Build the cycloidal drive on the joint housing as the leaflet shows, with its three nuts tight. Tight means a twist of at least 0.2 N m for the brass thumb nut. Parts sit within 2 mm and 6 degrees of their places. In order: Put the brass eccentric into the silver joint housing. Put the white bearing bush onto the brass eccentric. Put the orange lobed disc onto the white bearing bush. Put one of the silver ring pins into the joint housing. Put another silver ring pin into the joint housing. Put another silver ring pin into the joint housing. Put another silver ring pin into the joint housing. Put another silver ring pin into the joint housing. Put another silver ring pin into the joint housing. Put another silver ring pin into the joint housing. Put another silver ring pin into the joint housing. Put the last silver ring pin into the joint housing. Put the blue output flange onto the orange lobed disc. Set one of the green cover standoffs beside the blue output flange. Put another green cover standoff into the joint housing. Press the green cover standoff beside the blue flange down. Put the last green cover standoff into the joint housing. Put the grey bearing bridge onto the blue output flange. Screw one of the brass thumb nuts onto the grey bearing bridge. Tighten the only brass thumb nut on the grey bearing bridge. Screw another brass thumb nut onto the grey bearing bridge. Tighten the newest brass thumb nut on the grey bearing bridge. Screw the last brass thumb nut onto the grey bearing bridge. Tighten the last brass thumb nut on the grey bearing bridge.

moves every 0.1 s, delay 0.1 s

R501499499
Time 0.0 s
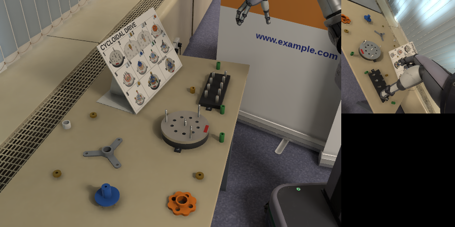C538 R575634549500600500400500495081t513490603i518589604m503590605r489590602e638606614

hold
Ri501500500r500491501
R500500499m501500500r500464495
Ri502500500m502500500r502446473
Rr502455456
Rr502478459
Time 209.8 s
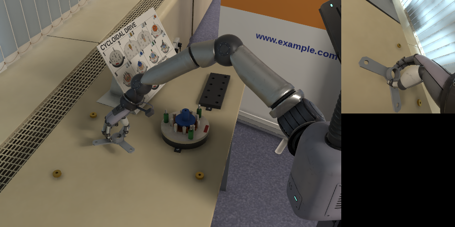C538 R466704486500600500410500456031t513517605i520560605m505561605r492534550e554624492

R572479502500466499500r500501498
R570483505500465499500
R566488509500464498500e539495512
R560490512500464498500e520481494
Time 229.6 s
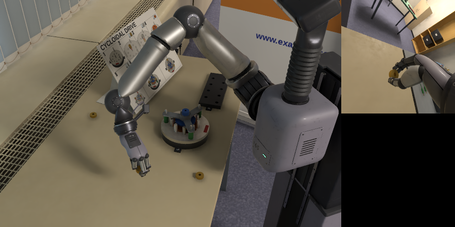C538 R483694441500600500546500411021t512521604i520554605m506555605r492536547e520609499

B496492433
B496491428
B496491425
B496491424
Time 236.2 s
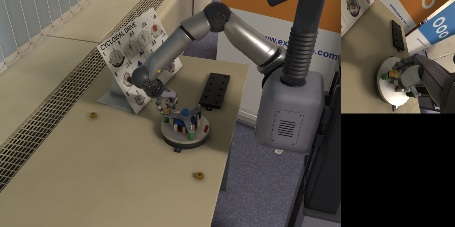C538 R500703518500600500580500559019t513523604i521554605m505555605r492536547e540615517

R501500499500453500500t499498500i500502500m500503500e514483492
R501499499500440500500t499497500i500504500m500504500
R500499499500435500500t499494500i500507500m500508500r500499502
R500498499500434500500i499507500m500506500r500499504
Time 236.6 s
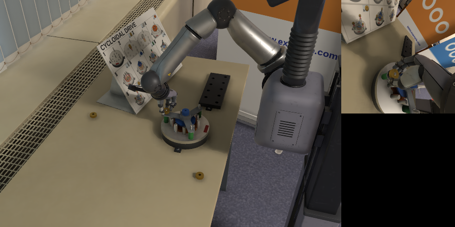C538 R500704518500600500526500596028t512518605i521559606m505559605r492535547e546609515

R501499499500435500500t500497500i499504500r500498506e527477508
R501499499500435500500m501501500r500499505
R501499498500435500500r500499504
R501499498500435500500r500500503
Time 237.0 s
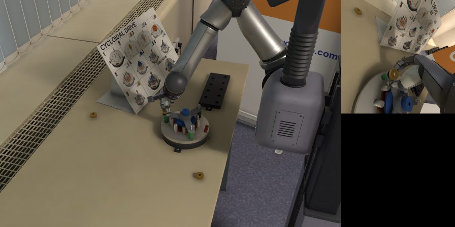C538 R500703518501600500448500585035t512515604i520563606m505563605r492534553e555601520

R501500499500435500500t500501500
R501500499500435500500
R501500499500435500500
R501499499500435500500
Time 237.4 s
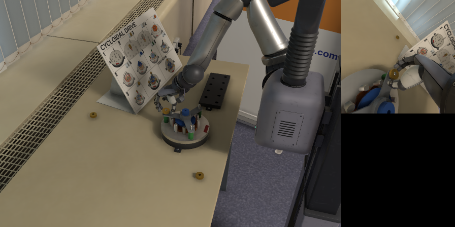C538 R501704517501600500405501530034t512516604i520563606m506563605r492534555e565601533

R500499500500436501500
R500500500500435500500
R500500500500435500500
R500500500500435500500e485518513
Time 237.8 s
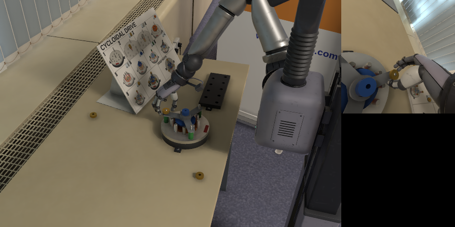C538 R500703517500600501418500443034t512516604i520563606m506563605r492534555e567605543

R501500500500435499500
R501500499500435499500
R501499499500435499500t500504500i500495500m500495500
R501499499500436499500t500510500i500494500m500489500e465524494
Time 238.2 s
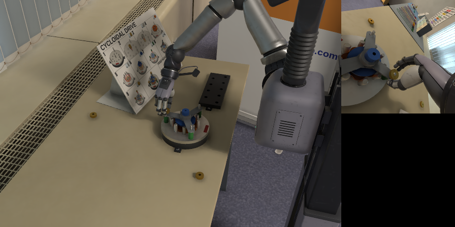C538 R500704517499600501475501403034t512516604i520563606m506563605r492534555e558613546

R501499499500439499500t500505500i500494500m500495500
R501499498499453499500t500504500i500494500m500494500
R501499498499474499500t500505498i499497499m500496498
R501499499500509500500t501519494i498492497m499490496r500500498
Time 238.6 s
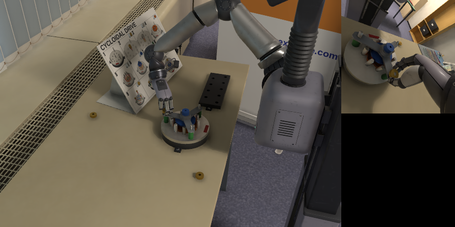C538 R500703518500600500542500409023t513521605i520556606m506556606r492534555e549620542

R501499499501540500500t502525491i498489496m499489495
R501498499500560500500i499490497r500500497e533478511
R501498498500566500500t502523492i499490497m500489496
R501498498500567500500t503526490i498488496m500487494r500500498
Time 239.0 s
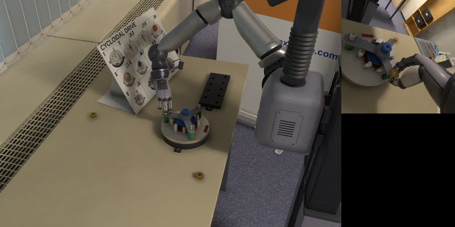C538 R501704518500600500496500400019t512523604i520555605m505555605r492534553e558613546

R500498498500567500500t504528489i498487496m500486494r500500498
R500498498500568501500t505532486i498486495m499485493r500500498
R500498499500568501500r500500498
R500498499500567500500r500500498
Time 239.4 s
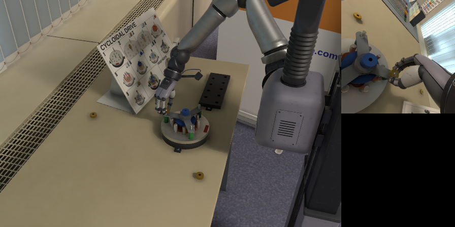C538 R501704517500600500423500436018t511523604i521553605m505554605r492534551e567606544

R500498499500567500500t505531486i497487495r500500498e498485476
R500498499501567500500t505529488i497488496m501486494r500501498
R500498499501567500500e480488457
R500498499501567500500t505527489m501487495
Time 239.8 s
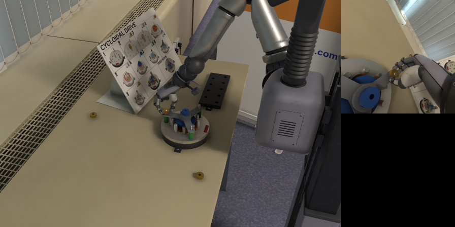C538 R501704518500600500401501515018t511524604i520554605m504554605r492534548e564600532

R500498499501567500500t504526490i498488496m500488495r499501499
R500499499501567500500t504525490i498489496
R500499499501567500500t503524491m500489495
R500499499500567500500t503523491r500501500
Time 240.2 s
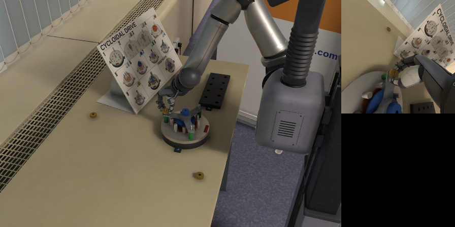C538 R501704518500600500445500583018t512523604i521554605m505554605r491535547e555601516

R500499499500567500500i498490497m500490496
R500498499500567500500
R500498499500567500500
R501499499500567500500
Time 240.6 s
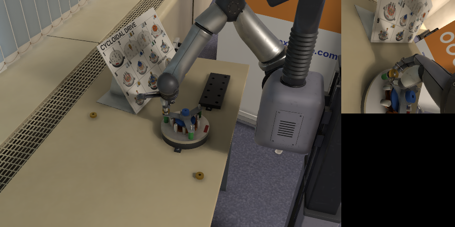C538 R501704518500600500525500597019t512523604i521555605m505554605r491536547e545609513

R501499499500563500500
R501498499500543500500
R501498499500521500500
Rt503521493m500490496
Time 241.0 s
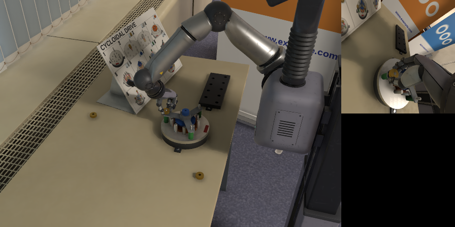C538 R500704517501600500580500560019t512523604i521555605m505554605r491536547e540615516

Rt503517495i498492498m500492497
hold
Rt502513496i498494498m500494497
R501499499500497500500t500505499i499498499m500498499
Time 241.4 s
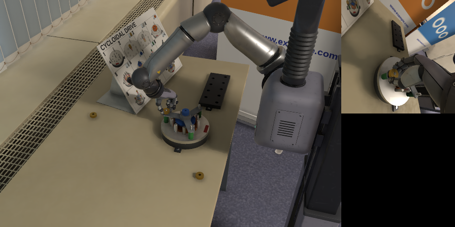C538 R500704517500600500581500558019t512523604i521555605m505554605r491536547e539616516

R501499499500491500500t500499500i500501500m500501500
R501498499500473500500t500498500i500502500m500502500
R501498499500453501500t500497500i500503500m500503500
R501498499500440500500t499497500i500504500m500504500
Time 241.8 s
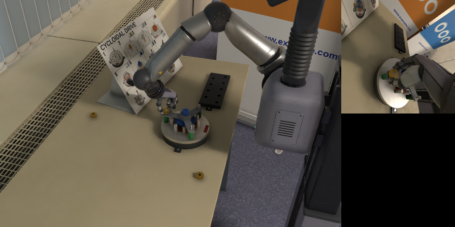C538 R501703518500600500568500573024t513520605i521557605m505557605r491536547e542613515

R501499499500436500500t500494500i500506500m500506500r500499504
R500499499500435500500t500496500i500504500e525477504
R500499499500435500500r500499504
R500499499500435500500i499501500r500499504
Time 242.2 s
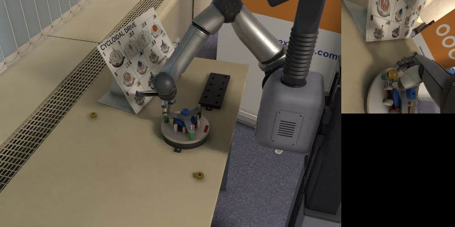C538 R500703518500600500496500600034t512516604i521562605m505562605r491535550e550605517

R501499499500435500500r500499504
R501500499500436500500
R501500499500436500500
R501499498500435500500
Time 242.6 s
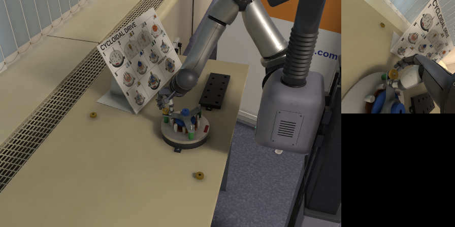C538 R500703518500600500425500566035t512515604i520563605m505563605r491534555e560600526

R501499499500435500500t500501500r500500501
R501499499500435500500
R500500500500435500500
R500500500500435500500
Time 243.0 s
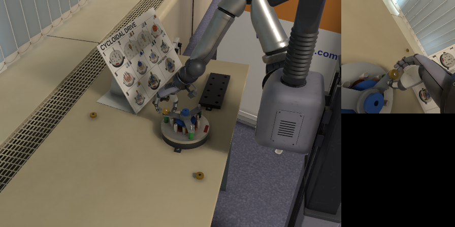C538 R501703517500600500400500491034t512516604i520563605m505563605r491534555e568603540

R500500500500435500500
R500500500500435500500e485517512
R501500500500435500500
R501499499500435500500
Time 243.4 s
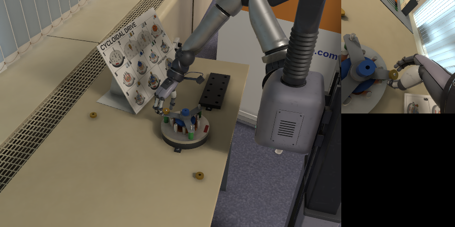C538 R500703518499600501438500421034t512516604i520563605m505563605r491534556e564609545

R501499499500435499500t500504500i500496500m500495500
R501500499500436499500t500508500i500492500m500492500e464524492
R501500499500439499500t501509499i500496500m500496499r500500499
R501500498500453499500t500502500i500497500m500497500r500499500
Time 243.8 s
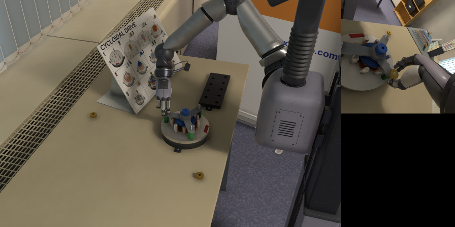C538 R501703518499600500514500401024t513521605i520558605m505558606r491534556e552617543

R501500498500474499500t500501500i500498500
R501499498500509500500t499514496i499492498m500492498r500500499
R501499498500540500500t501527490i499486496m500487495r500500497
R501499498500560500500t503533485i498484494m499485493e533478512
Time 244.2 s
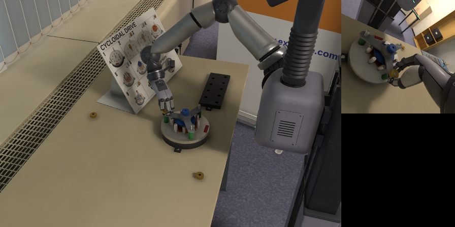C538 R500704518500600500534500406021t513522604i520556605m505556605r491534555e552618544

R501498498500566500500m499485493
R500498498500568500500t504532486m499483493r500500498
R499498498500568500500i498485495r500500498
R499498499500567501500m499484493r500500498
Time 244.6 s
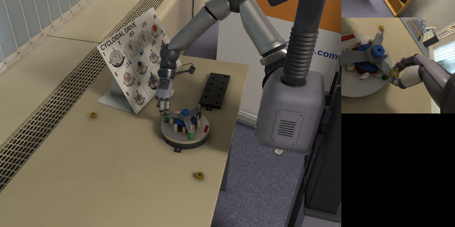C538 R501704517500600500455500410019t512523604i520554605m505555605r491534552e564609545

R499498499500567501500t505532486i498487496r500500498
R500499499500567500500t505530487i498488496m499485493r500501498
R499499500500567500500t504528489i498490497m500486494r500501498e498487479
R499499500501567500500t503526490m501487495r500501498
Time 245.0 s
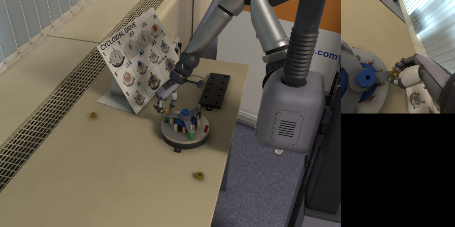C538 R501704517500600499404500473018t513524604i520553605m504555605r491534549e568603540

R500498500501567500500t503525491i498491497r500501498e480489460
R500499500501567500500t503523491m500488495
R500499500501567500500t502522492i498491497r500501499
R501499500501567500500t502521493i498492497m499489495
